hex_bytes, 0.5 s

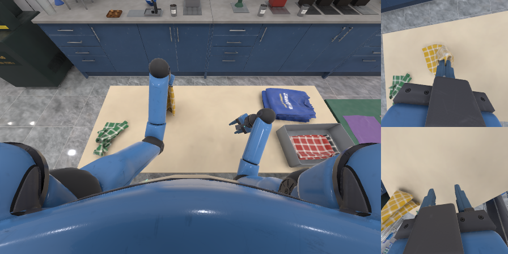R 267 687 360, -31 92 23, 53 37 -76, 50. L -132 509 546, -6 83 56, 94 24 -24, 3. Base. Head 0 62. Camera 863, 0 88 47, 100 0 0

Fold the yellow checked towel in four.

7F47A980D8717668927918ED8D2540833A0CBA4F49800800800800800
